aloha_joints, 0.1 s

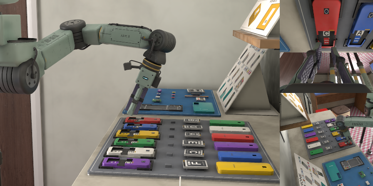R joints -72 106 87 111 -118 -107 -32, 573 136 54, -39 6 -92, -14 -99 0, 25. Torso joints 588. Base. Camera 551 -1239 369, 3 98 -19, 100 -3 1
[-1.262, 1.858, 1.523, 1.931, -2.062, -1.863, -0.553, 0.21, 0.588, 0.000, 0.000, 0.000]

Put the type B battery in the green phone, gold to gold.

[-1.267, 1.864, 1.527, 1.934, -2.064, -1.854, -0.548, 0.21, 0.588, 0.000, 0.000, 0.000]
